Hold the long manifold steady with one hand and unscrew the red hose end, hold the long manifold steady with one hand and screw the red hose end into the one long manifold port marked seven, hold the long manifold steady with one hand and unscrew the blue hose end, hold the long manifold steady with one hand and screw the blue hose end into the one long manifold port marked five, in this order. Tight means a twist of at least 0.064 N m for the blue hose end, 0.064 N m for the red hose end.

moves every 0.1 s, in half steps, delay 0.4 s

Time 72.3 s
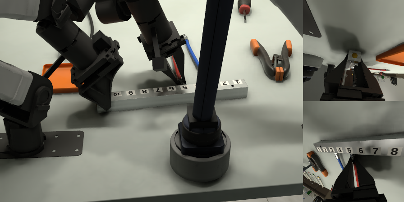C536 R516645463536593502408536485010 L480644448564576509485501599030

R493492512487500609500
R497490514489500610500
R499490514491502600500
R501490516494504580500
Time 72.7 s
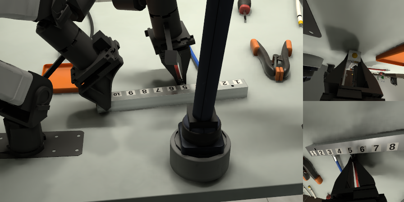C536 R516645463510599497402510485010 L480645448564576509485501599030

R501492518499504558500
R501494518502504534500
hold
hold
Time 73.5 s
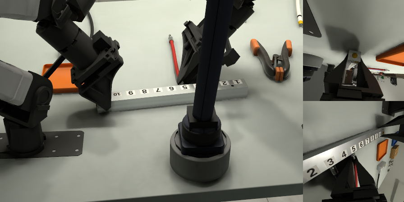C536 R515643464430570485430429491010 L480644448564576509485501599030

R498498496515500445500
R498506496514498423500
R500510492515496405500
R502512492515496393500
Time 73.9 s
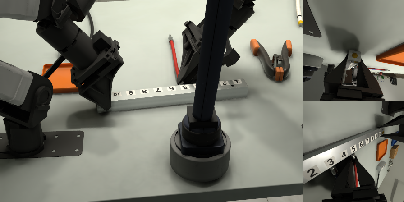C536 R515643464431571485430430491014 L480644448564576509485501599030

R506508490515496393500
R506506490515496399500
R506504492512498418500
R504502494509498440482
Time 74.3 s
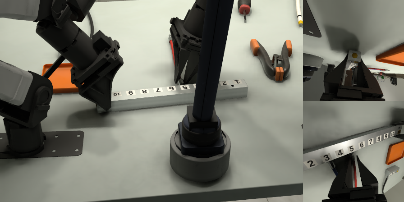C536 R514644463463593492408463486018 L480644448564576509485501599030

R500502496506498466500
hold
hold
hold
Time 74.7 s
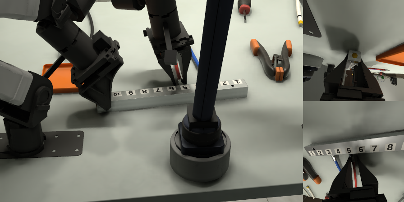C536 R515645463521598500404521484018 L480644448564576509485501599030

hold
R490502500497498516500
R490500502492500534500
R490498504489500560500
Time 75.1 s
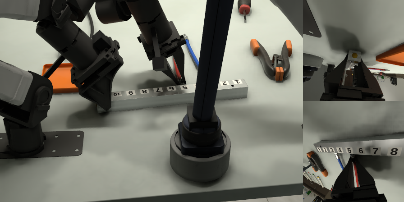C536 R516645463536593502408536485010 L480644448564576509485501599030

R490498504486500581500
R490494508485500601500
R491492512487500611500
R495490512489500610500
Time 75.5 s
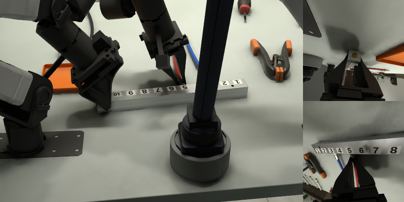C536 R516644463527596500405527485010 L480644448564576509485501599030

R499490514491502602500
R501490516494502580500
R501492516497504560500
R501494516500504534500
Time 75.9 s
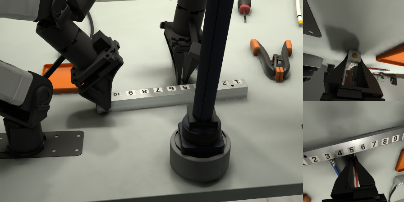C536 R515644463471595491405470487010 L480644448564576509485501599030

hold
hold
hold
R498498506504500502500
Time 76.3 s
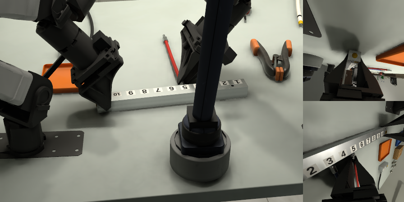C536 R515643464433573486428431491010 L480644448564576509485501599030

R497500512506498502500
R497500512506498502500
R498500510
hold
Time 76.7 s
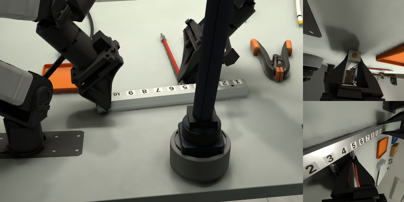C536 R515643466430570487430429491010 L480644448564576509484501599030

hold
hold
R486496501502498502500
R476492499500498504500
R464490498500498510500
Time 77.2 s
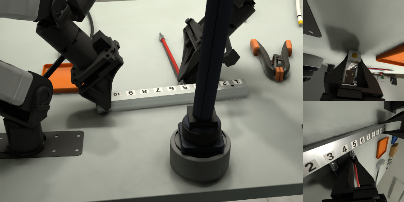C536 R515644467430570488431429489010 L480644448564576509485501599030

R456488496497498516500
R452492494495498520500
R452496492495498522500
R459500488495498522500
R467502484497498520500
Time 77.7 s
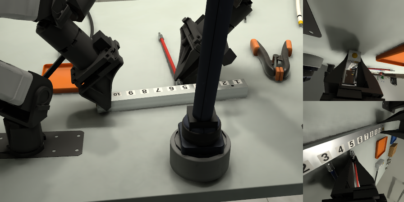C536 R512643466429569488432428488010 L480645448564576509485501599030

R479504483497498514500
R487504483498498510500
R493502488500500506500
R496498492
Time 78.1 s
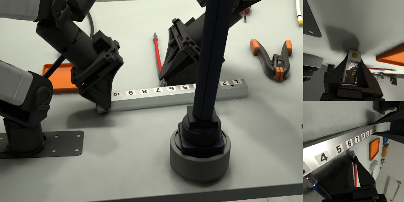C536 R505642465421560486441420490012 L480644448564576509485501599030

hold
hold
R498496498502500502500
hold
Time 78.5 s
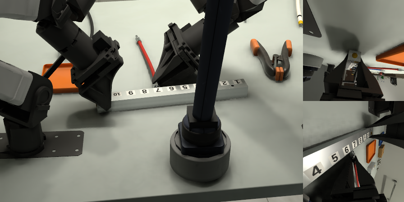C536 R502643463418555485446416490010 L480644448564576509485501599030

hold
hold
R494494498502498502500
R492492496502496502500
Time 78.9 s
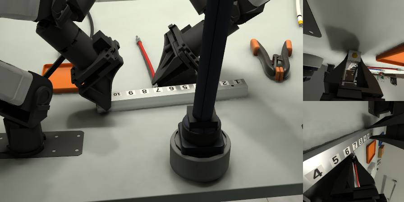C536 R502643462418555485446416490010 L480644448564576509485501599030

R494492496
R496492496
R498494494502500502500
R500494492
R500494490
R500496490
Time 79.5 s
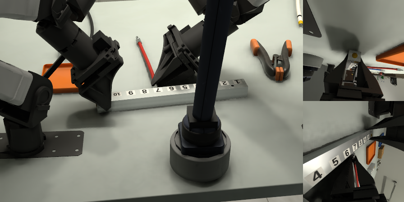C536 R502643462418555484446416490010 L480644448564576509485501599030

R500496490
R500496492
hold
hold
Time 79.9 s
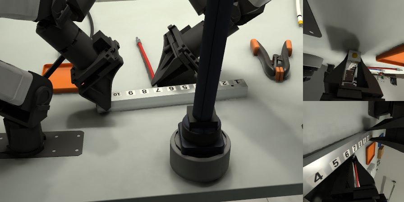C536 R502643461418555485446416489010 L480645448564576509484501599030

R498494494506496492500
R498494494509494480500
R498500492510494458500
R498506490511494440500
R500508490514494423500
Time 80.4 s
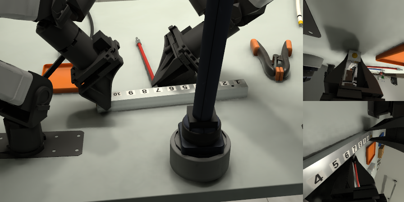C536 R502643461418555486446416491010 L480644448564576509485501599030

R500508490514492411500
R503508488515492405500
R503508488515492405500
R505508488512492410500
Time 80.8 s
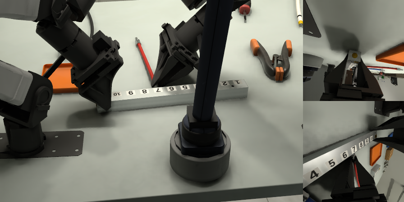C536 R501643460431571487430430489010 L480644448564576509485501599030

R505506486512492418500
R503506486507492436500
R501504488504492452500
R500504498501492472500
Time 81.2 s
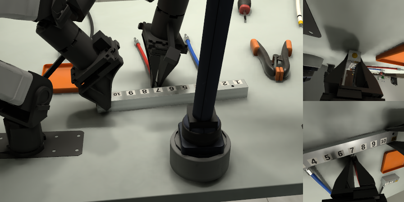C536 R502644460478597494404477485010 L480644448564576509485501599030

R498506508499492488500
R495506514
R493506516
hold
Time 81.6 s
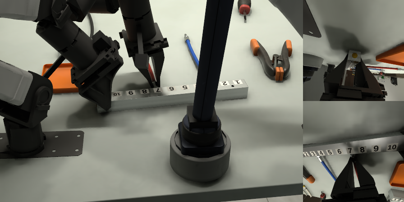C536 R503644460519598500403519485010 L480645448564576509485501599030

hold
R493504514500492504510
R495504512500494508508
R494502504499498520500
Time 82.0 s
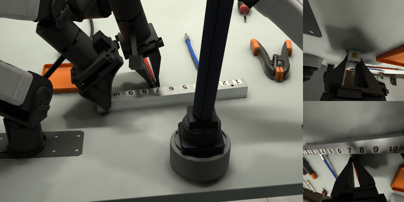C536 R503644461526597499405525484010 L480645448564576509484502599030

R496498490494502538500
R499490486491500564500
R496486492488502588500
R498484500485502607500
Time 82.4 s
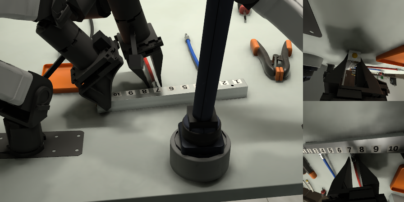C536 R502645462525597499405524483018 L480644448564576509484501599030

R502484502484500617500
R506488500485500615500
R506488496485500607500
R508494494486498585500
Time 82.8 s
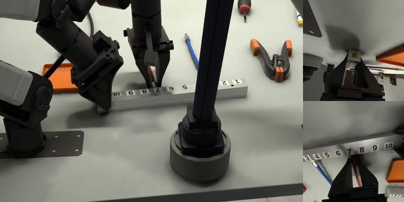C536 R501644461493600495401492485018 L480644448564576509484501599030

R508498494489498560500
R502494496499496522500
R496492498507498486489
R498502496510498448500
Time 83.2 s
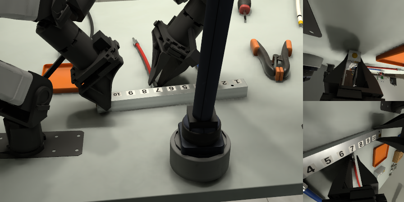C536 R501643462433573487428432490018 L480645448564576509484501599030

R502510492512498418500
R500510490517498397500
R503510488517498385500
R505512488518496381496
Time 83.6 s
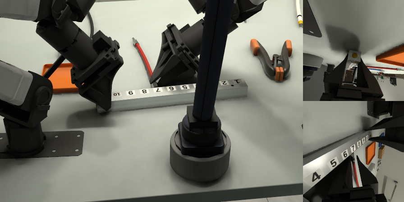C536 R501642461420557485443418491018 L480644448564576509484501599030

R505510488515496389500
R505510488512496410504
R505508488507496436500
R502504490501498478500
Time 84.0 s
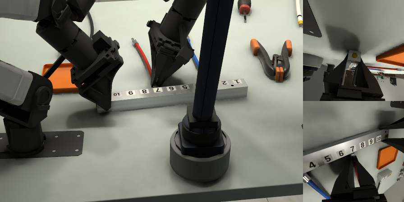C536 R501644461461592491409460486010 L480644448564576509484501599030

R500502494493498516510
R498500494487498555508
R498492496486500583500
R498482502485502607500
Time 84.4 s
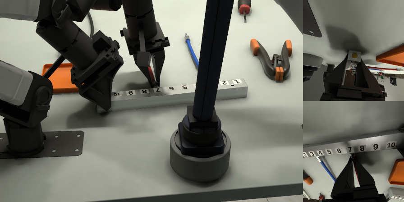C536 R502644461516599499402516485010 L480644448564576509484501599030

R500478504484502619500
R504482500484500617500
R508488496485500605500
R508496494488498584500
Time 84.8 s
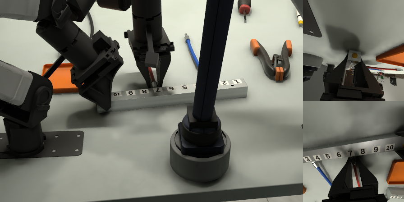C536 R502645460494600494401493484018 L480645448564576509484501599030

R506500494489498560500
R500494496499498522500
R494494496507498486489
R496504496510498448500
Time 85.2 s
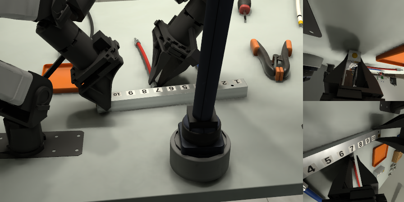C536 R501642461433573487428431490018 L480645448564576509484501599030

R498510494512498418500
R498508492517498397500
R500510492517496385500
R502510492518496383496
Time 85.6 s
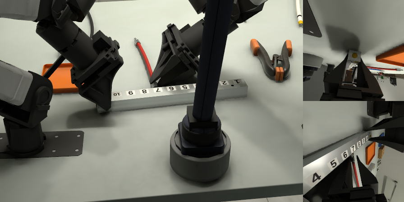C536 R501642461420558485443418491016 L480644448564576509484501599030

R504510490517496391500
R504510490514496413500
R502508492509496436500
R502504494501496478500
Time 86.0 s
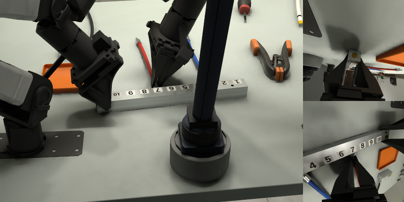C536 R501644461462592491409461486010 L480644448564576509484501599030

R498500498495498516510
R494500496489498556508
R496494498486498583500
R498486502485500607500
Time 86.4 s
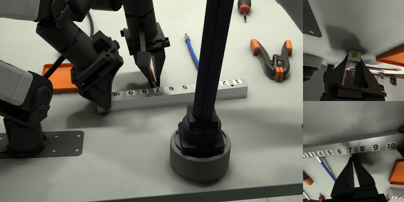C536 R502644460516599499402516485010 L480644448564576509484501599030

R500482504484502619500
R504484500482502617500
R506488496483500607500
R508496494486498585500
